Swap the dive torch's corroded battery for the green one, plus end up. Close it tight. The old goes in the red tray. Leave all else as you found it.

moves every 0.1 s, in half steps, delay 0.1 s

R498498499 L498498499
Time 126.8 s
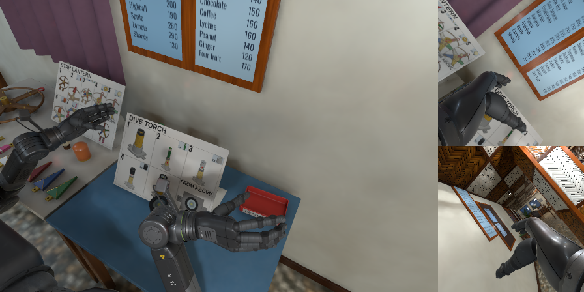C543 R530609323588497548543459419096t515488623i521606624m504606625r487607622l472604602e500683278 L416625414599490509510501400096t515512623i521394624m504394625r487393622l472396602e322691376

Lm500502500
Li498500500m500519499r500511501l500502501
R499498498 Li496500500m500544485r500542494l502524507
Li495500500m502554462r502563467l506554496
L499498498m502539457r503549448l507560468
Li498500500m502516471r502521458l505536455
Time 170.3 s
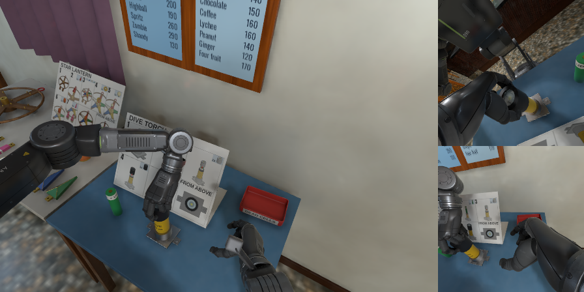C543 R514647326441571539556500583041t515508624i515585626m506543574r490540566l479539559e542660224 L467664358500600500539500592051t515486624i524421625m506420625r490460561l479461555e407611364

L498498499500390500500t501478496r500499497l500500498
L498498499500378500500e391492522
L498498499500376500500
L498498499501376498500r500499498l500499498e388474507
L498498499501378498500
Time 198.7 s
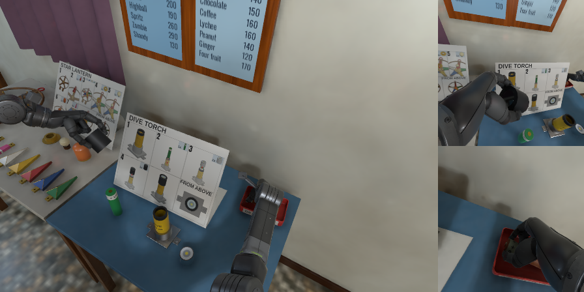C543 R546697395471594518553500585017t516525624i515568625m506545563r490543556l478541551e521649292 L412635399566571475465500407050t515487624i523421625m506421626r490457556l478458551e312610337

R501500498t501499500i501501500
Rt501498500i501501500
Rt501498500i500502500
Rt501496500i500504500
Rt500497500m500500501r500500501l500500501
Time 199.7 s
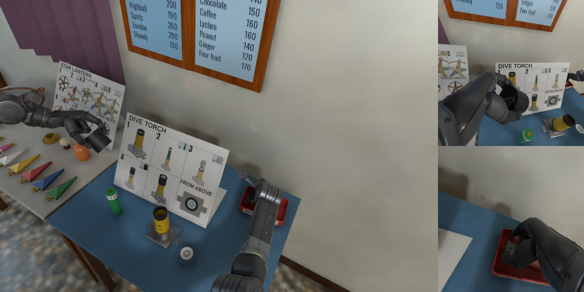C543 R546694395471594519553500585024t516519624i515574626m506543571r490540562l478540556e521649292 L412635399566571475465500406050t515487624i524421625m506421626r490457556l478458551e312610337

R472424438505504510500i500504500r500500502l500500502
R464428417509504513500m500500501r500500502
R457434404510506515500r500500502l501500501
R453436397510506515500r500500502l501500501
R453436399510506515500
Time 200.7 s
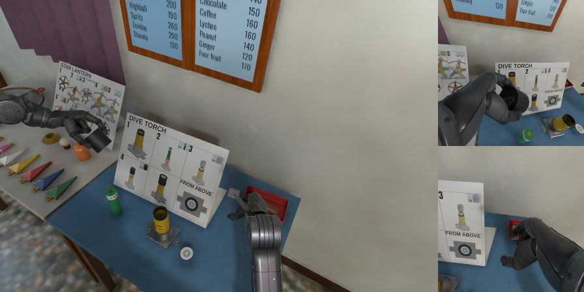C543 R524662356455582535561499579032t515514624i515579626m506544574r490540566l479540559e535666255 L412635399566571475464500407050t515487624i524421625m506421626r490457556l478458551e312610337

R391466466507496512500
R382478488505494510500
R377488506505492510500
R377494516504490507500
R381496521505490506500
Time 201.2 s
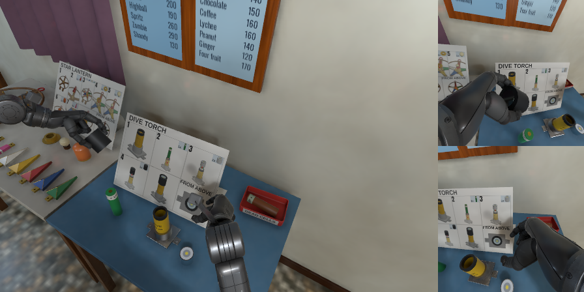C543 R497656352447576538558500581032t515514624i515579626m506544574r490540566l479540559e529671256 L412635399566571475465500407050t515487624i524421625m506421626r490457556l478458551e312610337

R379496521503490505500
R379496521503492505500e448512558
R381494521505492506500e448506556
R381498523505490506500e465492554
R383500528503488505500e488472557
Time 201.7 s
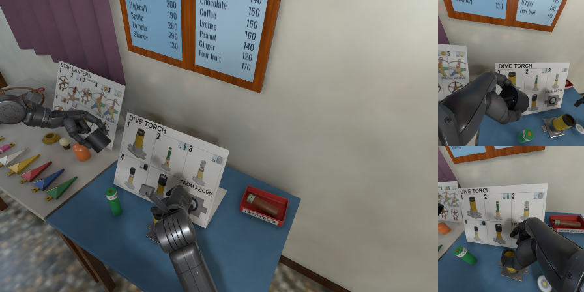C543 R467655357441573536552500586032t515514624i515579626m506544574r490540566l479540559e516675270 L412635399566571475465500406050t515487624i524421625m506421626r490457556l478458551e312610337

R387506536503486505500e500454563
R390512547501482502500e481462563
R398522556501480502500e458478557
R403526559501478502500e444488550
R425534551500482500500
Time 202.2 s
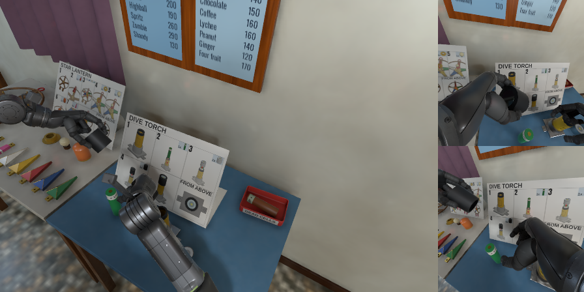C543 R439658368435571528539500592032t515514624i515579626m506544574r490540566l479540559e511668284 L412635399566571475465500407050t515487624i524421625m506421626r490457556l478458551e312610337

R453536532500488500500
R482534513
R498520501502498501500
hold
R502498499
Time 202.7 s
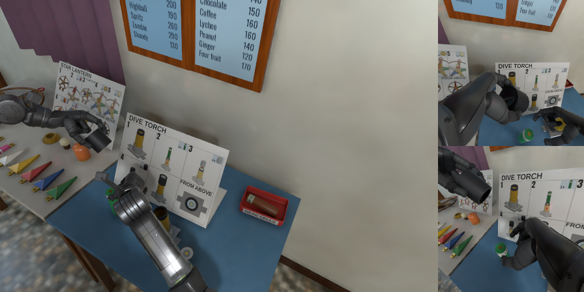C543 R430666374433571523532500595032t515514624i515579626m506544574r490540566l479540559e504668288 L412635399566571475465500407050t515487624i524421625m506421626r490457556l478458551e312610337

hold
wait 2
R491510502t500502500i500498500
R479524506t500503500i500497500
R471534508t501508499i501493499m500500499r500500499l500500499
R471532508t500501500i500499500m500500501r500500501l500499500
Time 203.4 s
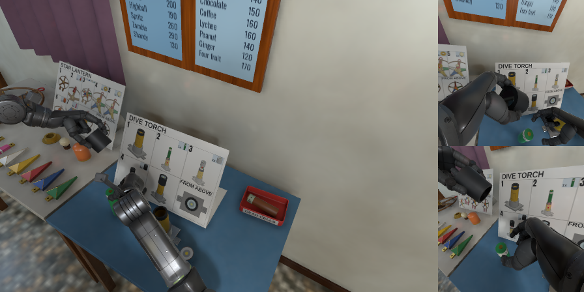C543 R429668375433571523532500595030t515516624i515578626m506544574r490540566l479540559e502669288 L412635399566571475465500407050t515487624i524421625m506421626r490457556l478458551e312610337

R475526507t500505500i500494500m500500499r500500499
R480520505t499501500i499499500m500500501r500500501l500500501
R489512501t500503500i500495500e496496505
R496504499t500503500i500495500e508490509
hold
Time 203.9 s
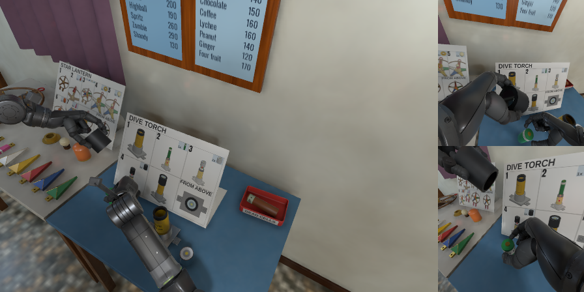C543 R423675376433571523532500595022t515521624i515572625m506543574r490540566l479539560e498671288 L412635399566571475465500406050t515487624i524421625m506421626r490457556l478458551e312610337

Rt500503500i500495500
Rt500499500i500499500
Rt500505499i501494498m500500499r500500499l500500499 Lt503477496i498511499m500513496
Rt500511498i501489497m500500497r500500497l500500497
R501486498t501514497i502486496l501500497
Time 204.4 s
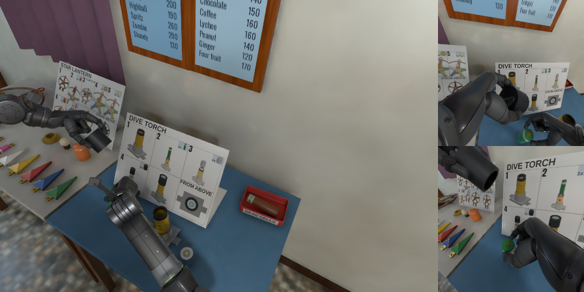C543 R423675377433571523532500595018t515523624i515568625m506543574r490540566l479539560e499670289 L412635399566571475465500407050t516487624i524421626m506421626r490457556l478458551e312610337

R503466497m500500497r500500497
R508438494t502514497m500500497r500500497l501501498
R515416490m500500497r500500497l501500498
R521398485m500500497r500500497l500500498e519458528
R527388481m500500497r500500497l500500498e522450531 Lt500477496m500512497
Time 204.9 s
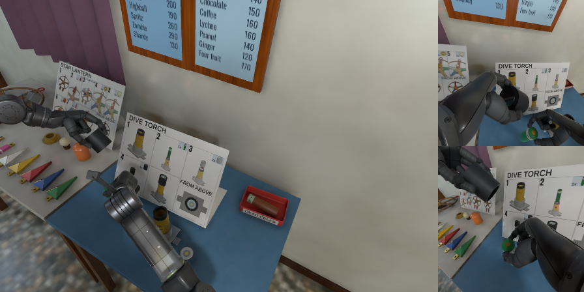C543 R424665376433571523532500595016t515524624i516567625m506544569r490540561l479540555e500667291 L412635399566571475465500407050t517487625i523421626m506421625r490457556l478458551e312610337

R538390476502502501500e528450527
R551398469502506499500m500500497r500501497l500501498e531458515
R566416459507510496500e542470500
R580434448510516495500e555480483
R592460442512520493500i501487497m500501498r499501499l500501499e580480463
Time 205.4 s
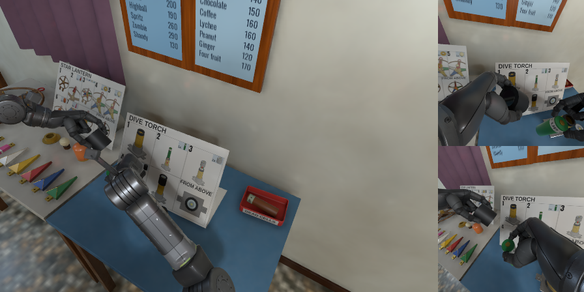C543 R435641370435571527536497593016t515524624i516567625m507544565r490541557l479541552e508656296 L412635399566571475465500407050t516487624i523421626m506421625r490457556l478458551e312610337

R598478437515524492500e582492447
R597494439517522492500e567514436
R588502442514520494500r500502499 Lt499477496
R572508454510516495500
R549512468
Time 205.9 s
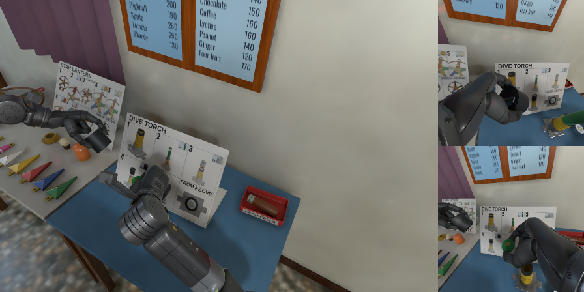C543 R457636357445570546551484584017t515524624i515567625m507545563r490542556l478542551e524657283 L412635399566571475464500407050t516487624i523421626m506421625r490457556l478458551e312610337

R528516481502504499500
hold
R506502495
hold
hold
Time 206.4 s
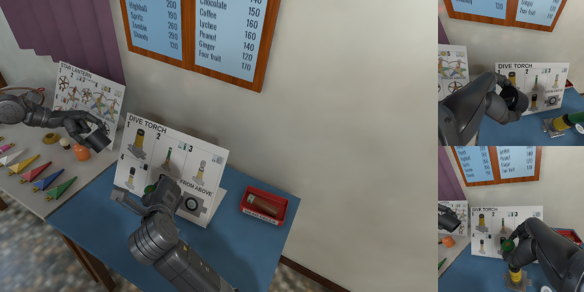C543 R465639353449569551555481582017t515524624i515567625m507545563r490543556l478542551e528660276 L412635399566571475465500406050t514487624i523422626m506421625r490457556l478458551e312610337

hold
R503500497
R504502499
R508506500
R508506500
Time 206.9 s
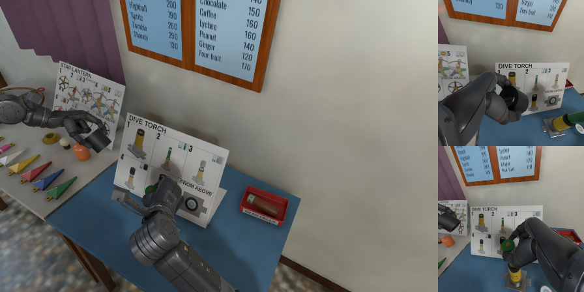C543 R465639353449569550555481582017t515524624i515567625m507545563r490543556l478542551e529660275 L412635399566571475465500406050t514487624i523422626m506421625r490457556l478458551e312610337

R507508498
R503506497
R498506493 Lt502477496
R495504488
R496506491498500501500
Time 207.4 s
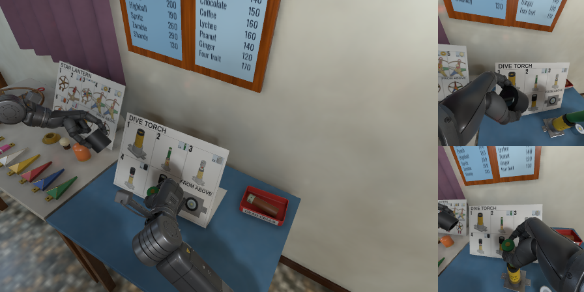C543 R466641354449569551555481582017t515524624i515567625m507545563r490543556l478542551e529661273 L412635399566571475465500407050t515487624i523422626m506421625r490457556l478458551e312610337

R501504496495500503500
R505506504494500505500
R507504506494500507500
R508504507492500506500
R507502506492500506500
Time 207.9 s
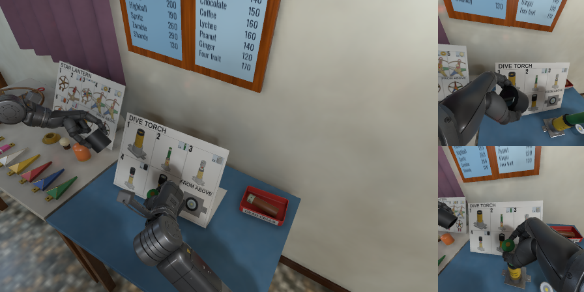C543 R466644354447570548555485582017t515524624i515567625m507545563r490543556l478542551e529662272 L412635399566571475465500407050t515487624i523422626m506421625r490457556l478458551e312610337

R508504507493500504500
R507504506493500504500
R507502504
R504498501
R502498499499500502500
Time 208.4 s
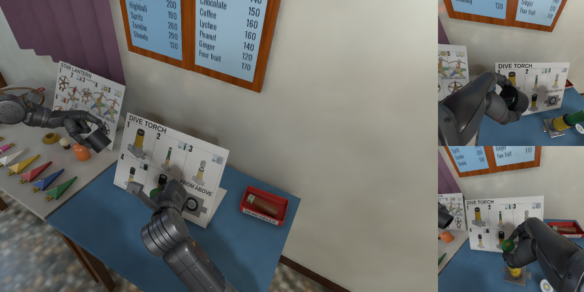C543 R467645356444571543555493583017t515524624i515567625m507545563r490543556l478542551e529662273 L412635399566571475465500407050t515487624i523422626m506421625r490457556l478458551e312610337

hold
hold
R499512502495500503500e501500498
R500532506490500505500e498506493
R502560507490500505500e496522478
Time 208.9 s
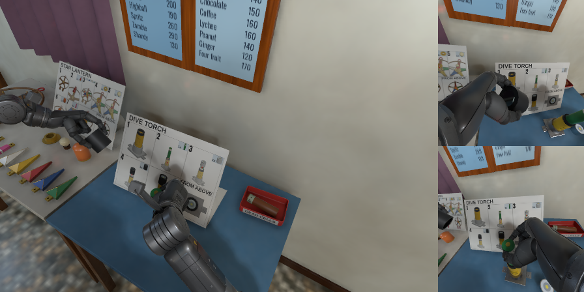C543 R467646356443571543555494583017t515524624i515567625m507545563r490543556l478542551e529662273 L412635399566571475465500407050t515487624i523422626m506421625r490457556l478458551e312610337

R503576503e494534463
R502578499499500502500e493538458
R501566496e492532462
R499550496e493522473
R499536498t501510498i501490498
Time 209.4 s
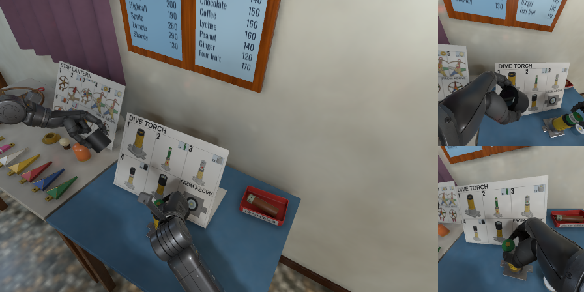C543 R467663357441571539555500583017t515524624i515567625m507545563r490543556l478542551e527669265 L412635399566571475465500407050t515487624i523422626m506421625r490457556l478458551e312610337

R501520498t500503499i500496499
Rt500499500i501500500
R501502496t500498500i500501500
Rt500498500i500502500
Rt500498500i500502500
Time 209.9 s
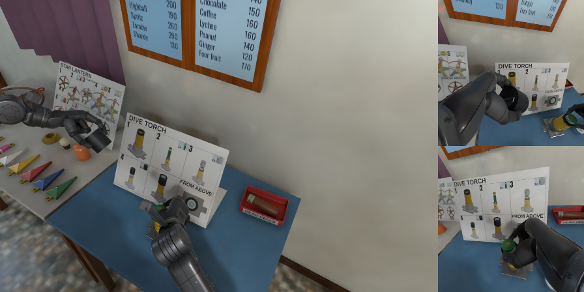C543 R467668357441571540555499583019t515523624i515569626m507545563r490543556l478542551e527671263 L412635399566571475465500406050t515487624i523422626m506421625r490457556l478458551e312610337

Rt500495500i500506500m500500502r500499501l500499501
R501496498m500499506r500499502l500499504
Ri500504500r500498506l500499503
Rm500500506r500499504l501499505
Rm500500506r500499507l501499504
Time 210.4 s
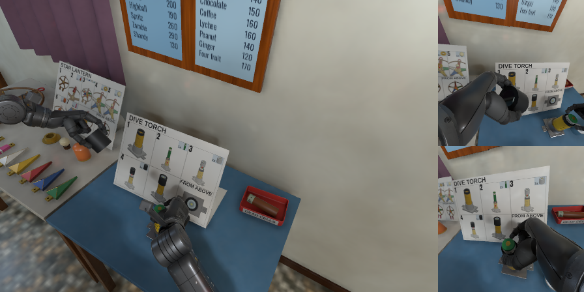C543 R467668357441571539555500583027t515518624i515576626m507544568r490542559l478540554e527671262 L412635399566571475465500406050t515487624i523422626m506421625r490457556l478458551e312610337

R501496498r500499505l501499504
Rr500499503l500500502
Rr500500501l500500501
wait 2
R508478494
R518460487t500498501i500502500
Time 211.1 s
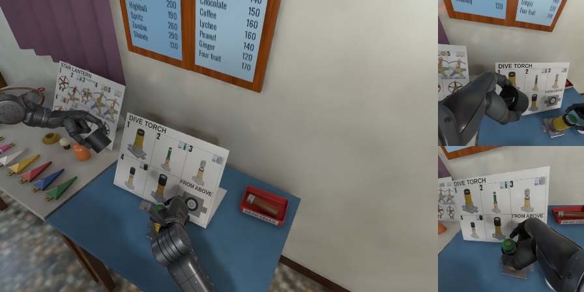C543 R467668357441571539555500583027t515517624i515576626m507544574r490540566l478539559e527671263 L412635399566571475465500407050t515487624i523422626m506421625r490457556l478458551e312610337

R541452468t500492501i500508500 Lt503477496i500510498m499512497
R559464448t500491500i500509500
R576480433
R580498426e556470394
R578524427
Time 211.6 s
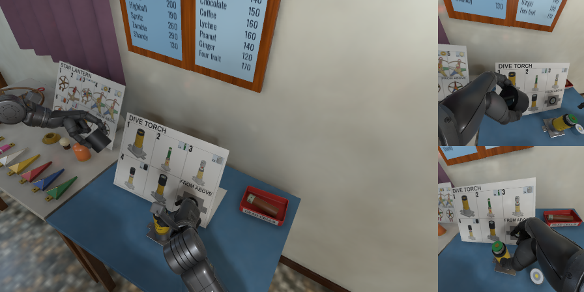C543 R478660349441571540556499583040t515509624i515585626m507544574r490540566l478539559e535666255 L412635399566571475465500407050t516487624i524422625m506421625r490457556l478458551e312610337

R572544433
R558570446
R545586459
R531598472 Lt500477496i499510499
R525594480
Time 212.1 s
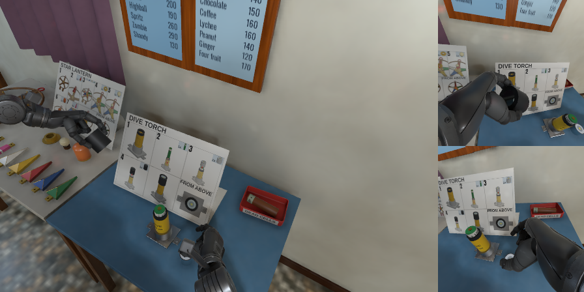C543 R493672335441571539555500583041t514508624i515585626m507544574r490540566l478539559e542661227 L412635399566571475465500407050t516487624i524422625m506421625r490457556l478458551e312610337

R515572486
R512550489
R506526493
hold
hold
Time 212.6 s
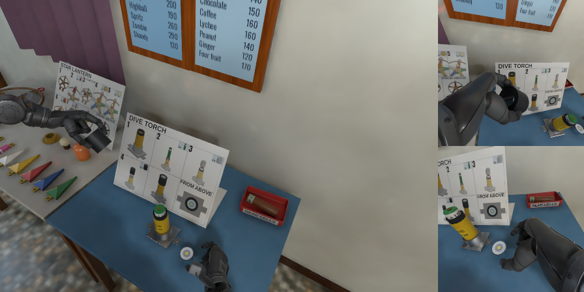C543 R497688331441571540555499583041t514508624i515585626m507544574r490540566l478539559e540662218 L412635399566571475465500406050t515487624i524421625m506421625r490457556l478458551e312610337

hold
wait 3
R502500501
hold
hold
R501500498
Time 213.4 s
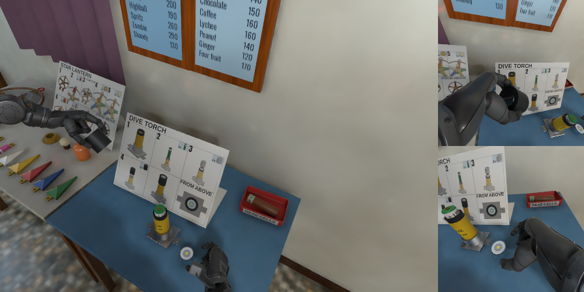C543 R497689331441571540555500583041t514508624i515585626m507544574r490540566l478539559e539662218 L412635399566571475465500407050t515487624i524421625m506421625r490457556l478458551e312610337

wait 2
R490512505t500505500i500497500
R478524510e485524516
R470534516i500496500e477534520
R472532517t500503500i500498500e475534520
R475530515t501507500i501494500m500500499r500500499l500500499e476530518
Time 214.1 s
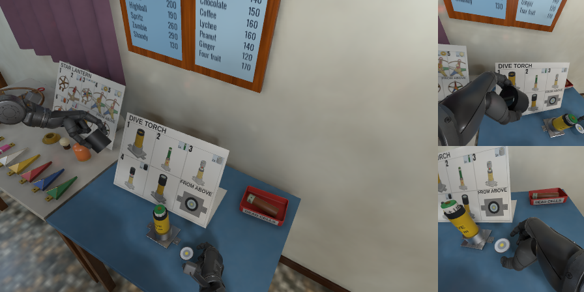C543 R493693334441571539555500583035t514513624i515582626m507544574r490540566l478539559e537666220 L412635399566571475465500406050t515487624i524421625m506421625r490457556l478458551e312610337

R480522511t500503500i500496500m500500501r500500501l500500501
R490512507t500503500i500495500r500500501
Rt500503500i500494500
Ri500494500
R501500498t500504500i500498500
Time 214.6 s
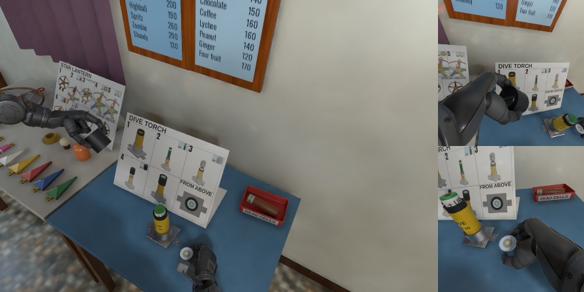C543 R490698336441571539555500583026t515518624i515575626m507544575r490540566l478539560e533671223 L412635399566571475465500406050t515487624i524421625m506421625r490457556l478458551e312610337

Ri500494499m500500499r500500499l501500499
Rt501510499i501489498m500500497r500500497l501500497
Rt501514497i502484496 Lt500477496m501512497
R501488498m500500497r500500497l501500497
R500466500t501516497i502484497m500500497r500500497
R499434502i501485497m500500497r500500497l500500498
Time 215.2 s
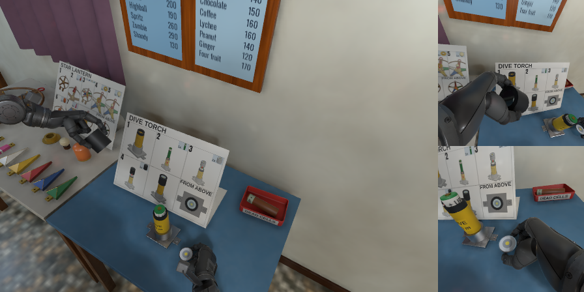C543 R490697336441571539556500583024t515519624i515572625m507544571r490540563l479539557e533671223 L412635399566571475465500406050t514487624i524422625m507421625r490457556l478458551e312610337

R496410505m500500497r500500497l500500498
R494392507
R491380508m500500497r500501497l500501498
R487378509e525472566
R482378513m500500497r500501498l500501498e521472579
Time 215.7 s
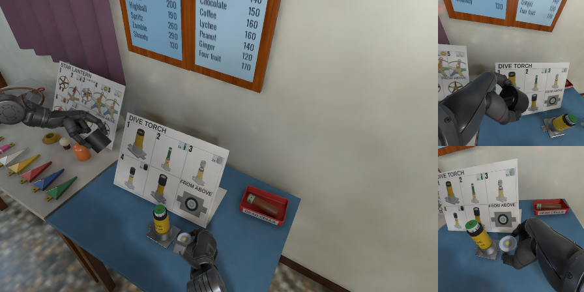C543 R488673337442571540556499583024t515519624i514572625m507544566r490541559l479540553e537667230 L412635399566571475465500406050t514487624i524422625m507421625r490457556l478458551e312610337

R465396527505500497500e502484599
R443420546510500495500m500501498r499501498l500501498
R424456561513500491500
R415482569515500490500
R424502559515500490500 Lt503477496m499512497
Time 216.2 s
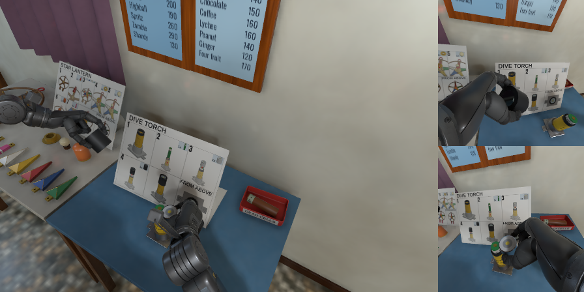C543 R476654348445571544556492583025t515519624i514572625m507545563r490542556l478541551e536665254 L412635399566571475465500406050t514487624i524422625m507421625r490457556l478458551e312610337

R447514539510500493500
R474514517
R490508505502500499500
R498502499502500501500
hold
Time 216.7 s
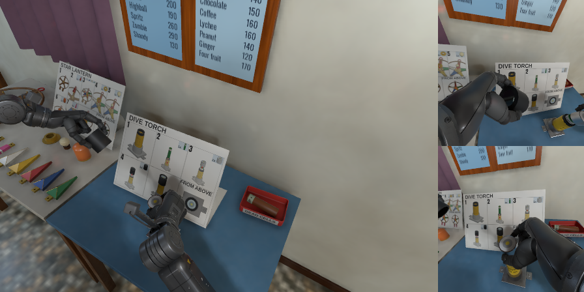C543 R466656355448570548555484582025t515519624i514572625m507545563r490542556l478541551e526670265 L412635399566571475465500407050t516487624i524421625m506421625r490457556l478458551e312610337

R501498498
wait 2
R502500499
R502506499
R502510501e504500495
R502510501
